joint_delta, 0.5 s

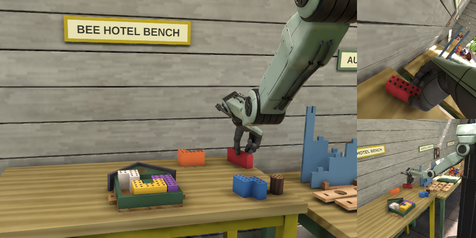R joints 77 45 46 -32 -66 78, 170 -769 66, 14 -19 -97, -81 -59 0, 36, tips 20 29 149, 30 85 150, 8 84 150, -13 48 80. Torso joints 707. Base. Camera 283 715 460, 11 -98 -18, -99 -11 2

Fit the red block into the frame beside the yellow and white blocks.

R500501487497510508480t501508498i500492499m500492499r500500499
